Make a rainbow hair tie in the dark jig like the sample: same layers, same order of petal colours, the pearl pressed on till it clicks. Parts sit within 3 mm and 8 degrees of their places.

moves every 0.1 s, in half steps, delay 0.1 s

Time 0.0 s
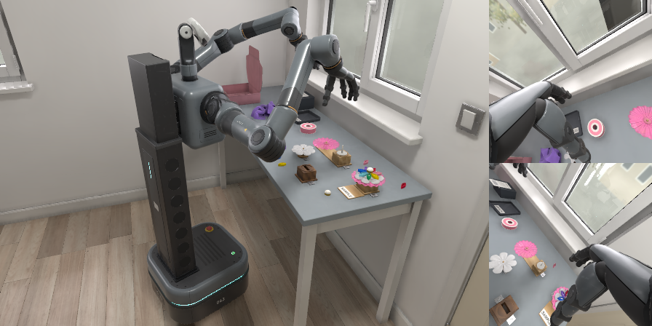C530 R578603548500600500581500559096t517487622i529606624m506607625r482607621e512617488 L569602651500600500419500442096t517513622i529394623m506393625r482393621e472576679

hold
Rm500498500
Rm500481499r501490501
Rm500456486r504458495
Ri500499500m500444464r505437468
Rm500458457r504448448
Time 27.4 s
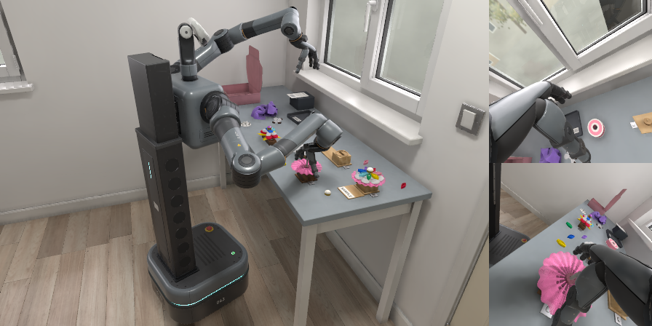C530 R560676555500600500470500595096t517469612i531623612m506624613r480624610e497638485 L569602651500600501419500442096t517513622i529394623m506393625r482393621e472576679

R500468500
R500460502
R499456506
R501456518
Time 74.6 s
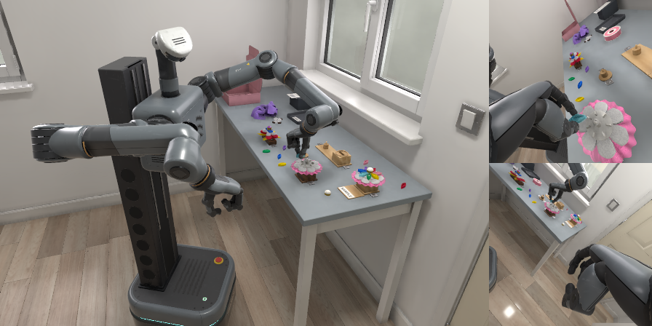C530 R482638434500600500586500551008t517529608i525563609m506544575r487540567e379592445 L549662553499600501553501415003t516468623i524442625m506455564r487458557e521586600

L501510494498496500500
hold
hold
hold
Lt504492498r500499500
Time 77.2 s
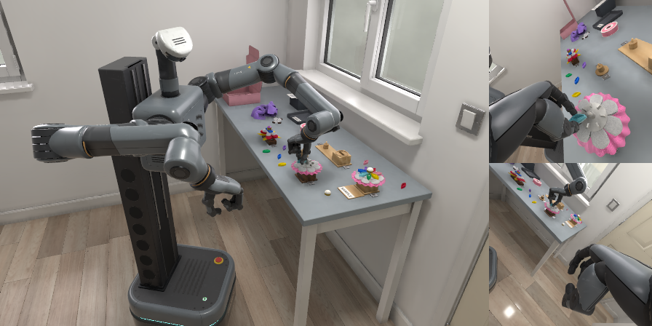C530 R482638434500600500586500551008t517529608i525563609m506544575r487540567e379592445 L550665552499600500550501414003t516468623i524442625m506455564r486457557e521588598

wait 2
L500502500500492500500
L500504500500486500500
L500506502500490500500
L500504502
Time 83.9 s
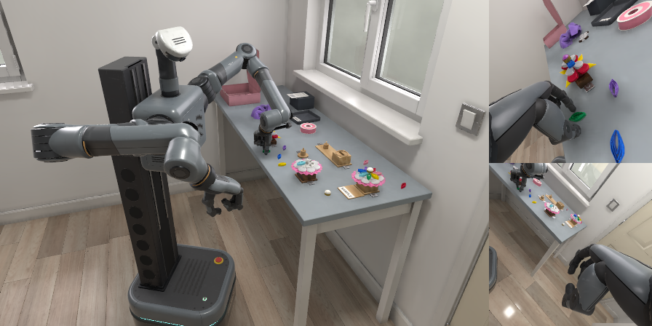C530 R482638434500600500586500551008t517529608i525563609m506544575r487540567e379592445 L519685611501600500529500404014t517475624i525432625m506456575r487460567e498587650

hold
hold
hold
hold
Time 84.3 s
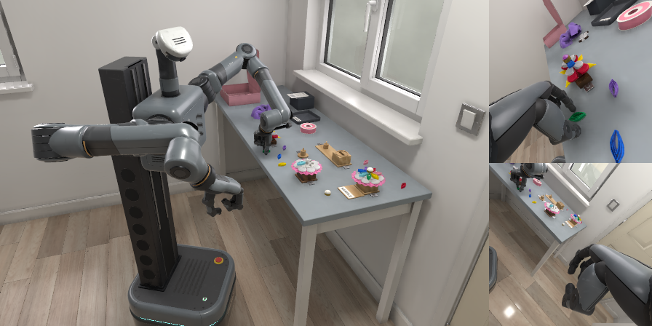C530 R482638434500600500586500551008t517529608i525563609m506544575r487540567e379592445 L519685611500600500529500404014t517475624i525432625m506456575r487460567e498587650

hold
L497498504t500497500i500501500
L495498503500498500500t500494500i500503500
L497498504t500494500i500503500
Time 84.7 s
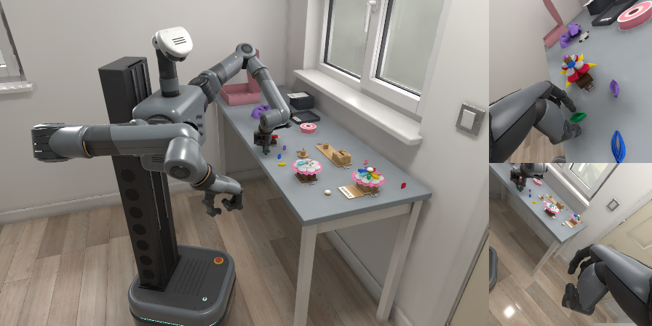C530 R482638434500600500586500551008t517529608i525563609m506544575r487540567e379592445 L518685611500600500530500404011t517473624i525433625m506456575r487460567e497587651

Lt500495500i500503500
Lt500496500i500504500
Lt500496500
Lt500496500i500504500
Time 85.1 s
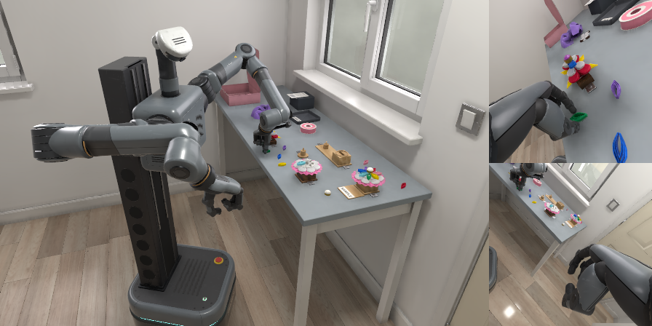C530 R482638434500600500586500551008t517529608i525563609m506544575r487540567e379592445 L518685611500600500530500405004t517467624i525438625m506456575r487460567e497587651

Lt500495500i500504500
Lt500498499i500501499
Lt501495498i500504498m500500498r500500498
Lm500500497r500500497
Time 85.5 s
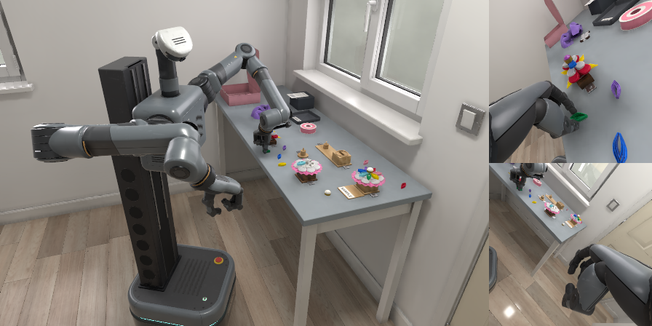C530 R482638434500600500586500551008t517529608i525563609m506544575r487540567e379592445 L518685611500600500530500405001t517465623i525438624m506456574r487460566e497587651

Lt501494499i500506499
Lt501495499m500500497r500500497
Lm500500497r500500497
L500496500m500500497
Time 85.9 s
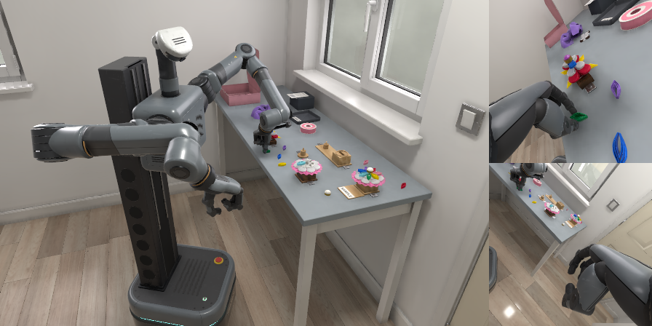C530 R482638434500600500586500551008t517529608i525563609m506544575r487540567e379592445 L518685611500600500530500405000t516464624i525439625m506456570r487460562e497587651

L500478500m500500497r500499497
L500456498
L507430493m500500497
L518410487500498500500
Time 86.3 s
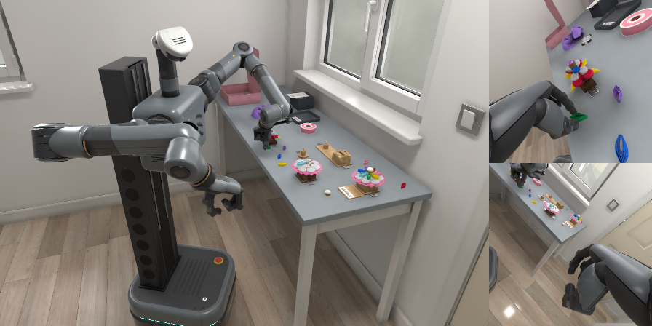C530 R482638434500600500586500551008t517529608i525563609m506544575r487540567e379592445 L519676611500600500530500405000t516464624i525439625m506456567r487459559e493585653

L537410473500488500500t501494498i499506498r500499499
L555424460502474500500t501493498i499507498m500500499e528472466
L571448448502464502500t502493498m500499498r500499498e554476442
L580472442500456502500e563488431
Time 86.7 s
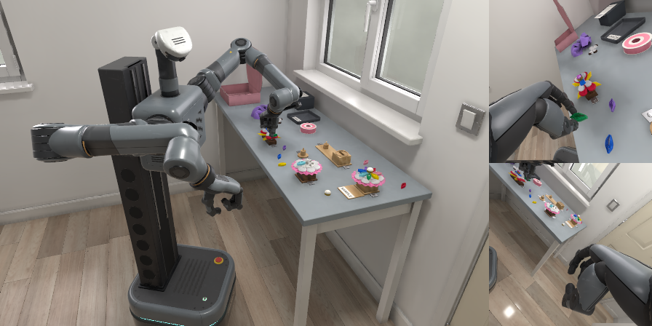C530 R482638434500600500586500551008t517529608i525563609m506544575r487540567e379592445 L529659603500600500545500411000t516464623i525439625m506456565r487458558e498580647

L579490437500454500500
L575498433500454498500
L567500423498454498500
L558502416498454498500
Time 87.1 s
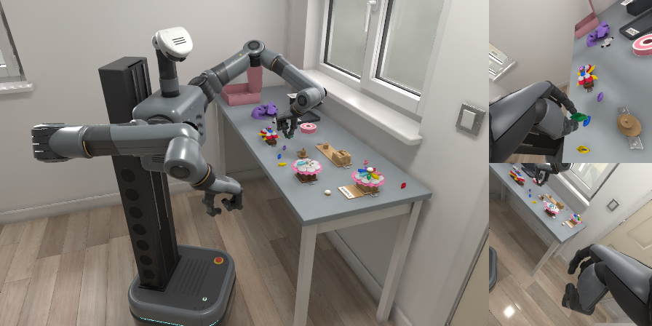C530 R482638434500600500586500551008t517529608i525563609m506544575r487540567e379592445 L545658588499600500573501431000t516464623i525439625m506455564r487458557e511582631

L544502410500454498500
L533502406500452500500
L523502402498452500500e529522434
L515502401498454498500
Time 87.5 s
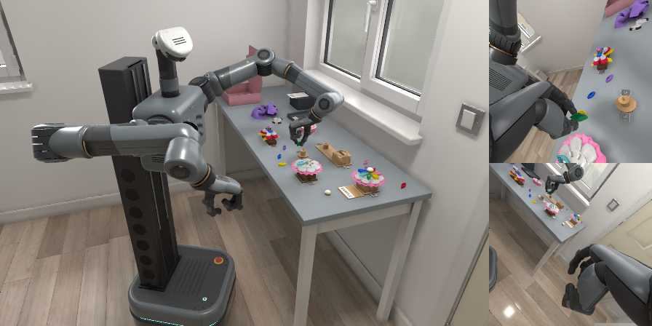C530 R482638434500600500586500551008t517529608i525563609m506544575r487540567e379592445 L553658568499600500592501461000t516464623i525439625m506455564r487458557e519588615

L509506406500456498500
L505510414500460498500
L505514428498466500500
L505518444498472500500
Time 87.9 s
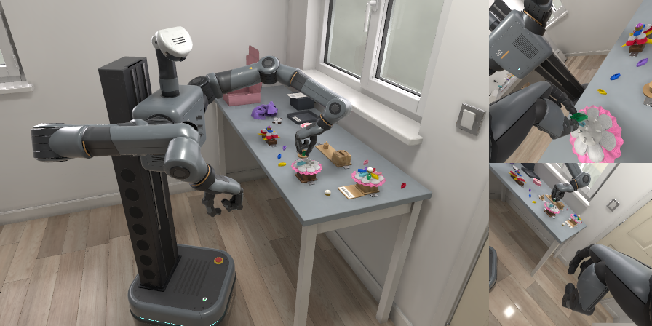C530 R482638434500600500586500551008t517529608i525563609m506544575r487540567e379592445 L554659549499600500599501489000t516464623i525439625m506455564r487458557e523593604

L503520468498480500500
L500520486498488498500
L501512496500494498500
L500504500500498500500
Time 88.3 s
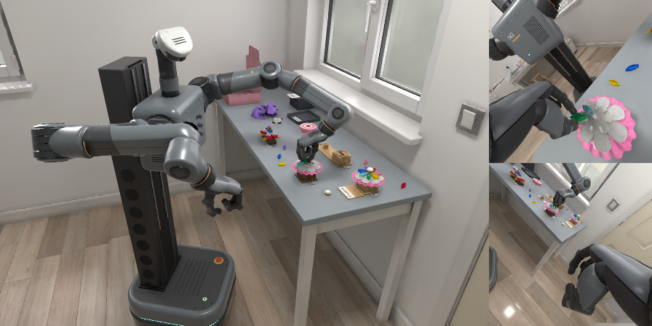C530 R482638434500600500586500551008t517529608i525563609m506544575r487540567e379592445 L555663545500600500600500499000t516464623i525439625m506455564r487458557e523596602

hold
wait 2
L502506502
L503512505500498500500
L501512504
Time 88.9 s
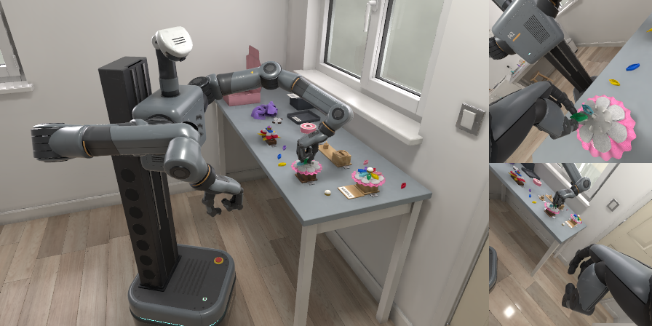C530 R482638434500600500586500551008t517529608i525563609m506544575r487540567e379592445 L555664545500600500600500500000t516464623i525439625m506455564r487458557e524597602

hold
hold
L500500500
Lt503494498i499508497m500500499r500499499
hold
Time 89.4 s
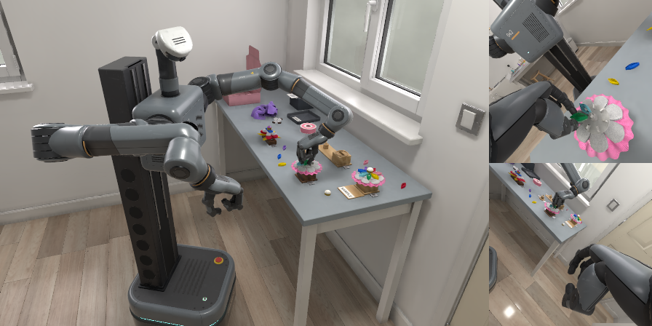C530 R482638434500600500586500551008t517529608i525563609m506544575r487540567e379592445 L555665546500600500600500500000t516464623i525439625m506455564r487458557e524597603

hold
L500502502500498500500
L498504502500496500500
L498506502
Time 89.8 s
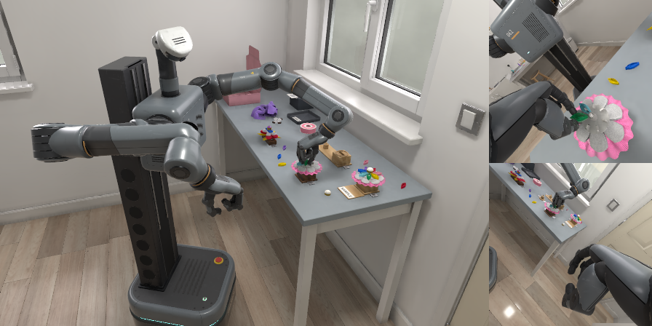C530 R482638434500600500586500551008t517529608i525563609m506544575r487540567e379592445 L555666546500600500600500502001t517465623i525440624m506455563r486457556e524597603

hold
L498504500
L498506500
L502506500500498500500
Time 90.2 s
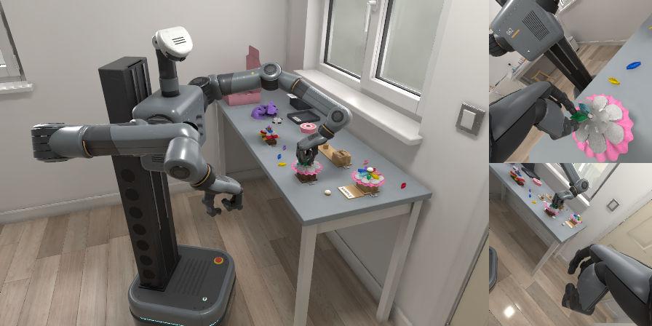C530 R482638434500600500586500551008t517529608i525563609m506544575r487540567e379592445 L555666546500600500600500502001t517465623i525440624m506455563r486457556e524598603

L504506499500496500500
hold
L500502500
hold
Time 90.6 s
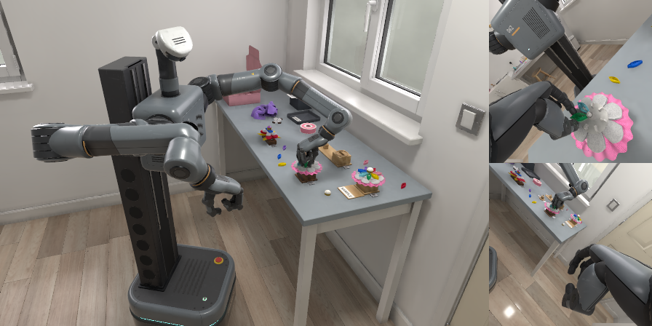C530 R482638434500600500586500551008t517529608i525563609m506544575r487540567e379592445 L555668546500600500600500504001t517465623i525440624m506455563r486457556e524598603

hold
Lt501496499i500503499
Lt499500500i500501500
L502500500t500501500i500499500
Lt500502500i500499500
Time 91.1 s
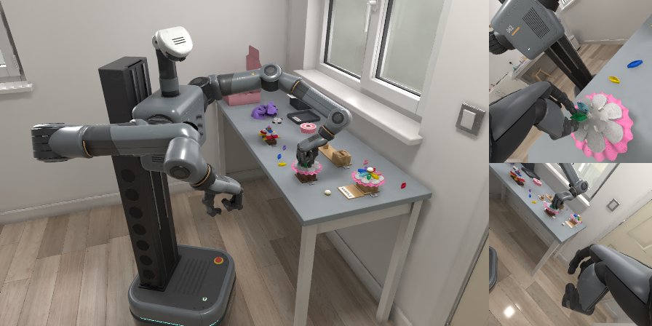C530 R482638434500600500586500551008t517529608i525563609m506544575r487540567e379592445 L555668546500600500600500504003t516466624i525439625m506455563r486457556e524598603

Lt501502500i500498500
hold
hold
Lt500502500m500501505r500502504
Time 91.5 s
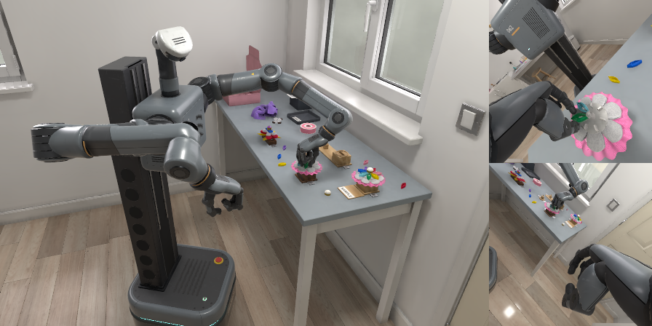C530 R482638434500600500586500551008t517529608i525563609m506544575r487540567e379592445 L555668546500600500600500504005t517468624i525437625m506455563r486457556e524598603

Lt500502500m500502507r500503506
L500500502m500501508r500502507
Lt500501500m500500506r500501506
L500498500m500500505r500500504
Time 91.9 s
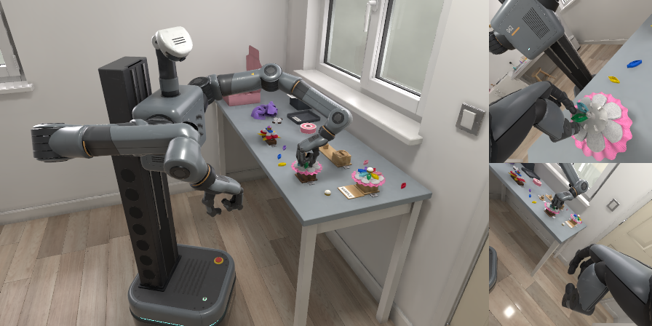C530 R482638434500600500586500551008t517529608i525563609m506544575r487540567e379592445 L555668546500600500600500504007t517470624i525437625m506456572r487460565e524598603

L500494498m500500503r500500503
L500490498
L499484496
L499476496
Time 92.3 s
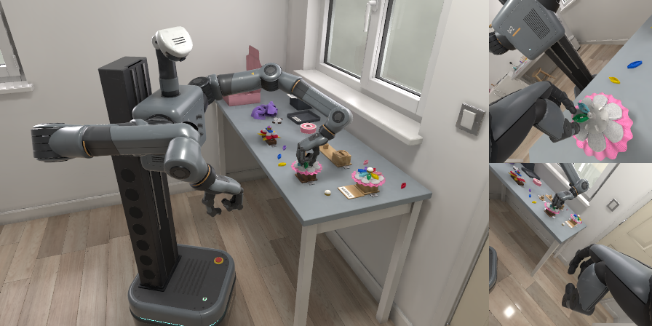C530 R482638434500600500586500551008t517529608i525563609m506544575r487540567e379592445 L555666545500600500600500504007t517470624i525437625m506457574r487460567e524598603

L496474499500504500500
L493476505500514500500
L487478518500526500500
L481482531500538500500
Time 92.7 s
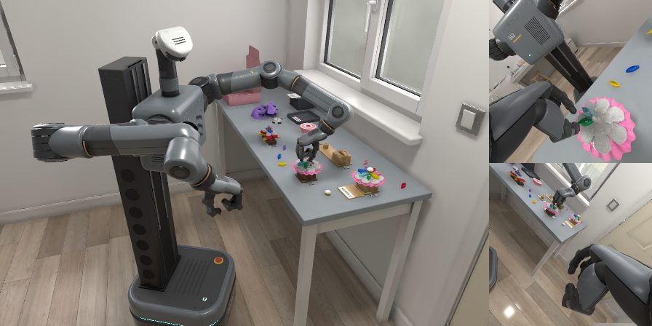C530 R482638434500600500586500551008t517529608i525563609m506544575r487540567e379592445 L553660548500600500600500490007t517470624i525437625m506457574r487460567e523594603

L473486544500548500500e486462522
L465490553500554500500e485462530
L463492557500558500500
L462496559500558500500
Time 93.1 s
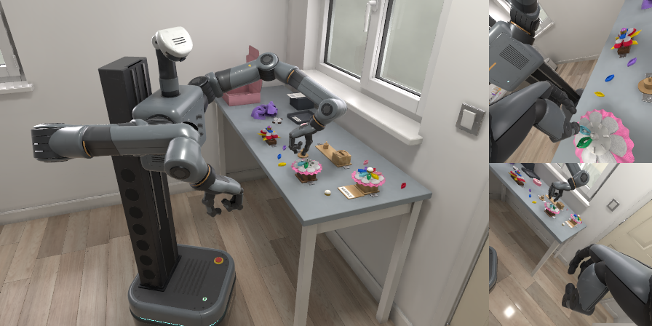C530 R482638434500600500586500551008t517529608i525563609m506544575r487540567e379592445 L547658557500600499590500456007t517470624i525437625m506457574r487460567e520587610

L462502559502558500500
L463508557502560500500
L465518555502560500500
L468528552500558500500
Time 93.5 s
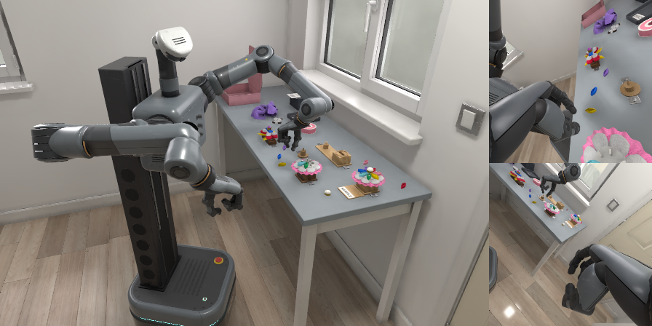C530 R482638434500600500586500551008t517529608i525563609m506544575r487540567e379592445 L539661571500600500558499419007t517470624i525437625m506457574r487460567e516582619

L471544546500546500500e487494528
L473562540502524500500
L481570529
L489566517500500502500
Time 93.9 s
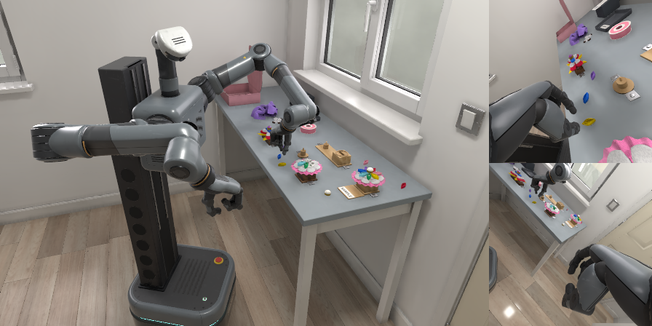C530 R482638434500600500586500551008t517529608i525563609m506544575r487540567e379592445 L534672578500600500544500410007t517470624i525437625m506457574r487460567e515584624

L495552507
L497534504500500500500
L500518502
L500506500
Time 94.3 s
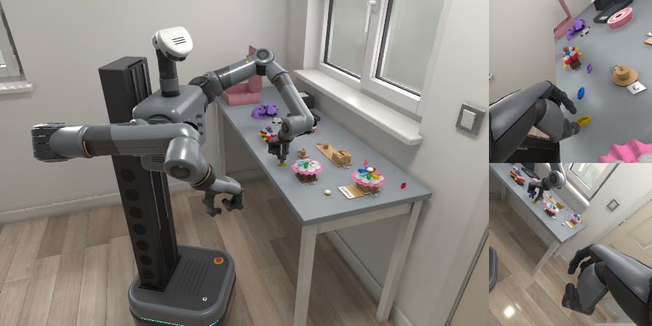C530 R482638434500600500586500551008t517529608i525563609m506544575r487540567e379592445 L533680579500600500544500410007t517470624i525437625m506457574r487460567e517588624

hold
hold
L500502498t500505500i501495500
L503504496
L505506497
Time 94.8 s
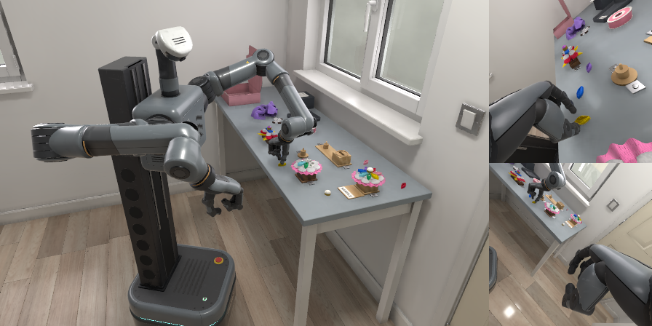C530 R482638434500600500586500551008t517529608i525563609m506544575r487540567e379592445 L534681579500600500544500410013t517474624i525433625m506457574r487460567e517588623

L502510498
L500512500
L500512500
L500510500
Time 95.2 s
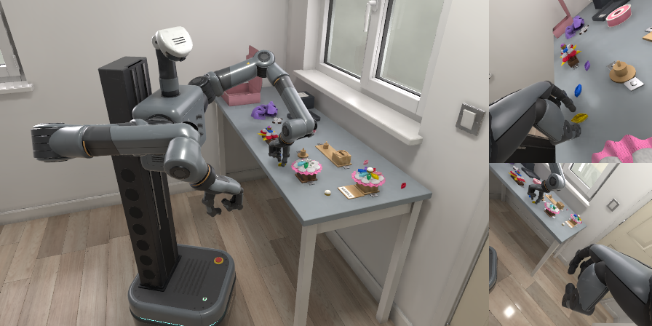C530 R482638434500600500586500551008t517529608i525563609m506544575r487540567e379592445 L534683579500600500544500410014t517475623i525432625m506457574r487460567e518590622

L500510500
L500512500
L500512500
L500512500
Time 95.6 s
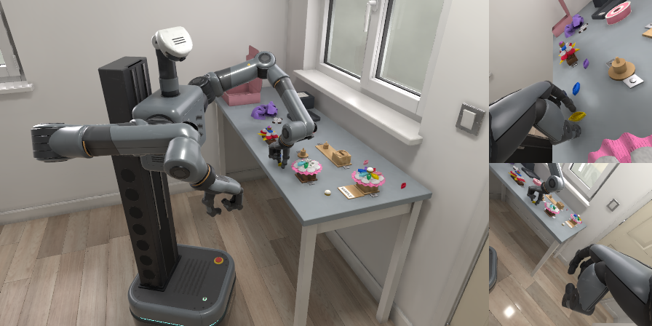C530 R482638434500600500586500551008t517529608i525563609m506544575r487540567e379592445 L534685579500600500544500410014t517475623i525432625m506457574r487460567e518591622

L500500500
hold
hold
hold
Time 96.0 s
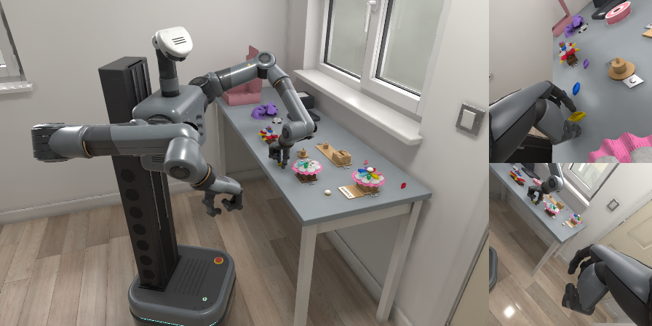C530 R482638434500600500586500551008t517529608i525563609m506544575r487540567e379592445 L534685579500600500544500410014t517475623i525432625m506457574r487460567e518591622

hold
hold
L497498504t500495500i500504500
L495498503500502500500
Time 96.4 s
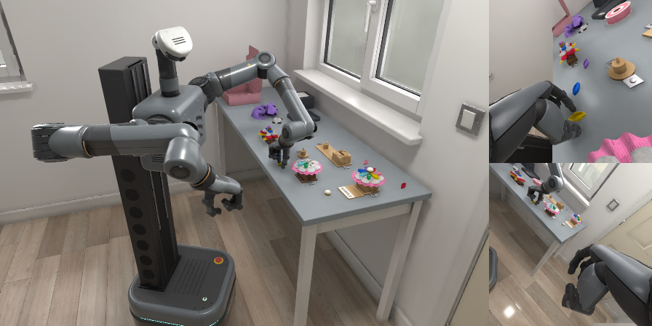C530 R482638434500600500586500551008t517529608i525563609m506544575r487540567e379592445 L534685579500600500544500410013t517474624i525433625m506457574r487460567e518590622

L497498504t500495500i500504500
Lt500496500i500504500
Lt500496500i500504500
Lt500496500i500504500
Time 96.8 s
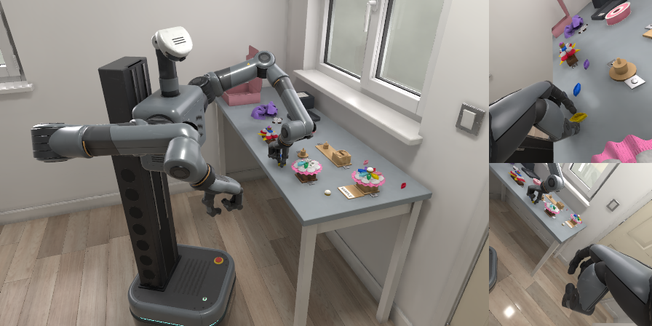C530 R482638434500600500586500551008t517529608i525563609m506544575r487540567e379592445 L533685579500600500543500410004t517468624i525438625m506457574r487460567e518590623

Lt500496500i500504500
Lt500499500i500501500
Lt501495498i500505498m500500499r500500499
Lt501493497i500507497m500500497r500500497
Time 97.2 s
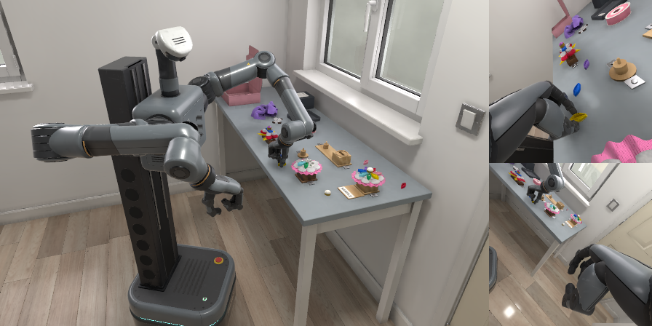C530 R482638434500600500586500551008t517529608i525563609m506544575r487540567e379592445 L533685579500600500544500410002t517467624i525440625m506456574r487460566e518590623

Lt501493498
Lt501493498i500507498m500500497r500500497
Lm500500497r500500497
Lm500500497r500500497
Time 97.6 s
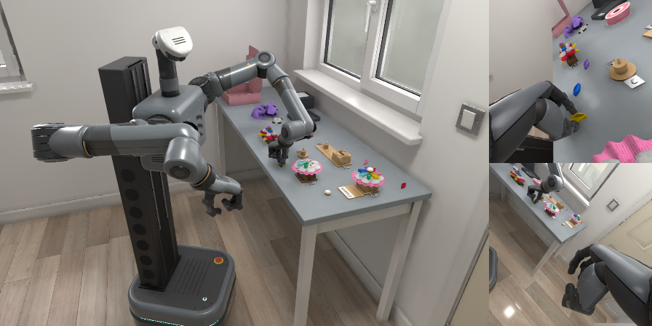C530 R482638434500600500586500551008t517529608i525563609m506544575r487540567e379592445 L533685579500600500544500410001t516466623i525440624m506456570r487459563e518590623

L500496500m500500497r500500497
L500478500
L500456498m500500497r500499497
L507430491
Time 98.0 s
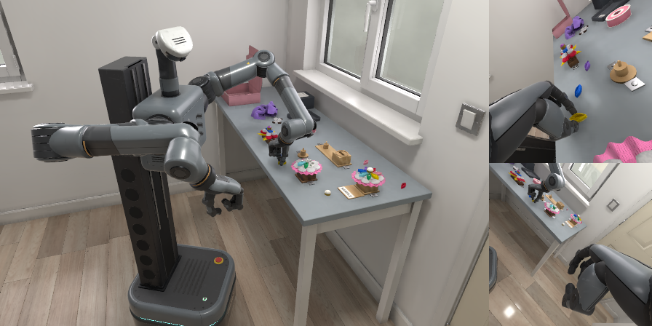C530 R482638434500600500586500551008t517529608i525563609m506544575r487540567e379592445 L534680579500600500544500410001t516466623i525440625m506456567r487459559e517588624

L515412484500498500500
L522416473500482500500m500499498r500499498
L530434464500464500500
L534456463502446500500e511498469
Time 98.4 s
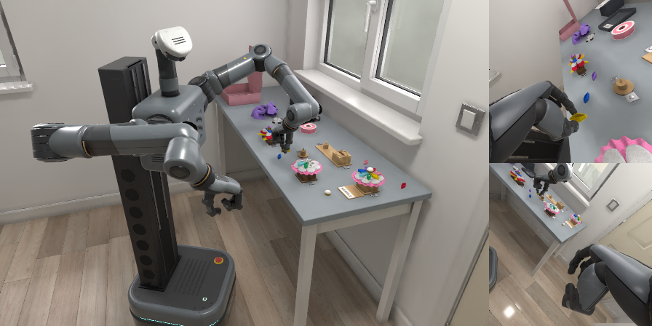C530 R482638434500600500586500551008t517529608i525563609m506544575r487540567e379592445 L539662573500600500559499419002t516466623i525440625m506455564r486458557e515583623

L536472463500434500500e515510470
L536482461500430500500e514516476
L534488461500430500500e514520478
L534496461500430500500e513522482
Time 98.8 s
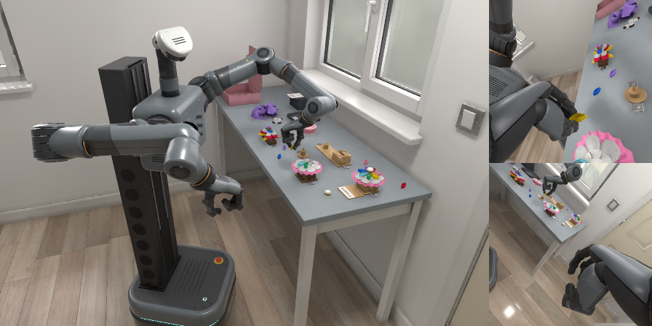C530 R482638434500600500586500551008t517529608i525563609m506544575r487540567e379592445 L546658565500600501589500454002t516466623i525440625m506455564r486458556e518586616

L536500461498430500500e512524486
L539502459498430500500
L538502461500430500500
L536504461500428500500
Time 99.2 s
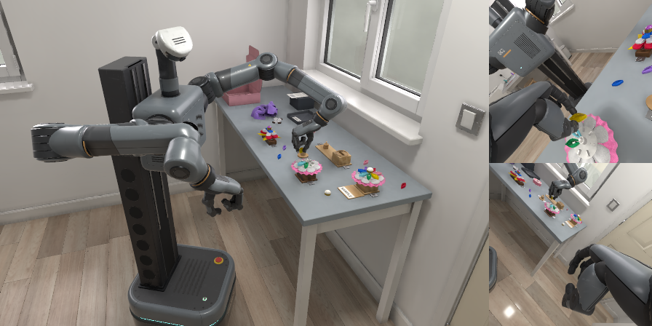C530 R482638434500600500586500551008t517529608i525563609m506544575r487540567e379592445 L554658557499600501600501504002t516466623i525440625m506455564r486458556e521591613

L534506461498430498500
L534510463498434498500
L532512466498438498500
L524514473500448498500
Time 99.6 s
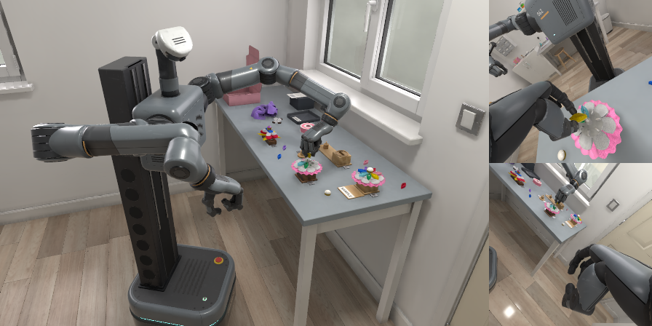C530 R482638434500600500586500551008t517529608i525563609m506544575r487540567e379592445 L561660548500600500586500552002t516466623i525440625m506455564r486458556e522595614

L517516480500460500500
L510516489498472500500
L503512496498482498500e496496514
L500506500498490498500e497492508
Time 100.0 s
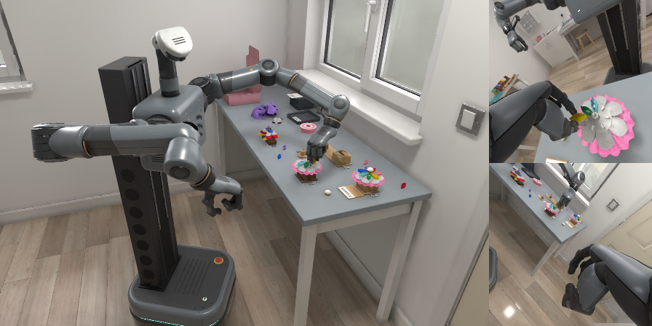C530 R482638434500600500586500551008t517529608i525563609m506544575r487540567e379592445 L563663546500600500571500570002t516466623i525440625m506455564r486458556e521596616

hold
L500500500500500500500
Lt503493499i499508498m500500499r500499500
hold
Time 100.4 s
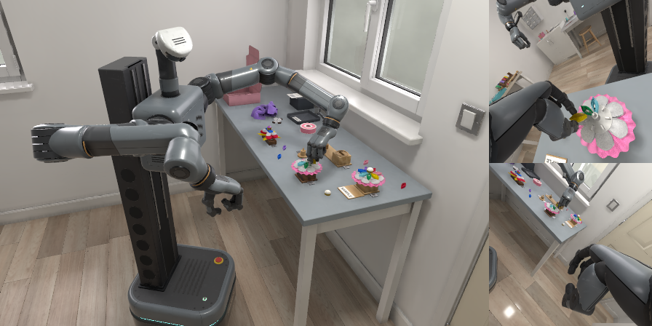C530 R482638434500600500586500551008t517529608i525563609m506544575r487540567e379592445 L563663545500600500570500571002t516466623i525440625m506455564r486457556e521595616

hold
hold
hold
L499502504500496500500
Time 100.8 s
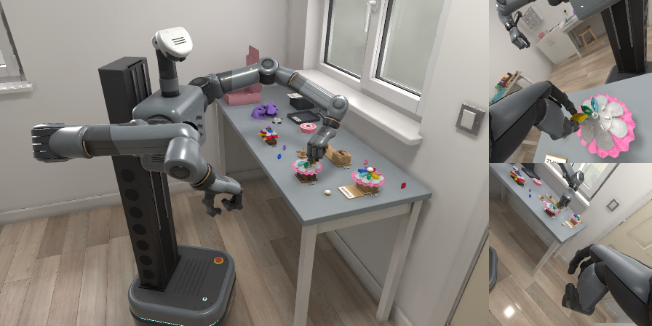C530 R482638434500600500586500551008t517529608i525563609m506544575r487540567e379592445 L563663546500600500570500571002t517466624i525441625m506455563r486457556e521595616

L499506508500494500500
L500508510500494500500
L501508506500494500500
L500506502
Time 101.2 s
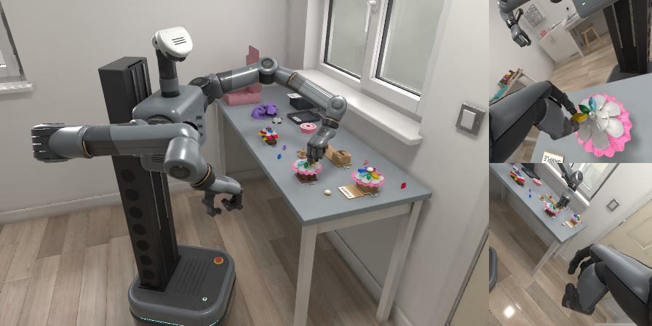C530 R482638434500600500586500551008t517529608i525563609m506544575r487540567e379592445 L563665547500600500567500574002t517466624i525441625m506455563r486457556e521595619

L498504500
hold
hold
L500500502
hold
